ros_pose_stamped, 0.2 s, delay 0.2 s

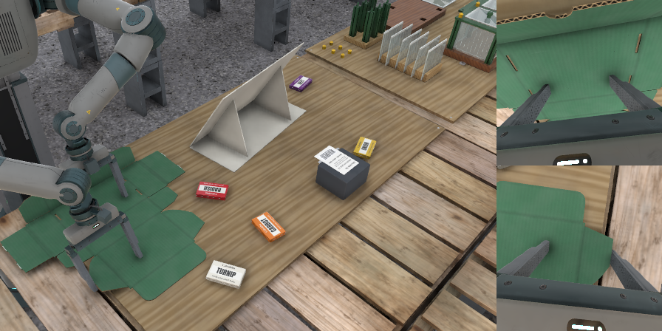R 838 -115 17, 34 4 -94, 1 -100 -4, 128. L 626 -13 18, 32 0 -95, -1 100 0, 128. Base. Camera 1599 -425 1083, -51 53 -68, 71 71 2
right_pose: {position: {x: 0.8382, y: -0.1145, z: 0.0174}, orientation: {x: -0.985, y: -0.001, z: -0.174, w: 0.022}}
right_gripper: {position: 0.1280}
left_pose: {position: {x: 0.6261, y: -0.0127, z: 0.0177}, orientation: {x: -0.005, y: 0.987, z: 0.001, w: 0.161}}
left_gripper: {position: 0.1279}
base: {forward: 0.0000, left: 0.0000, turn_left: 0.000}

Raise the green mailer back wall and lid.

right_pose: {position: {x: 0.8392, y: -0.1079, z: 0.0386}, orientation: {x: -0.982, y: 0.009, z: -0.173, w: 0.071}}
left_pose: {position: {x: 0.6265, y: -0.0125, z: 0.0019}, orientation: {x: -0.002, y: 0.987, z: 0.001, w: 0.158}}
left_gripper: {position: 0.1280}
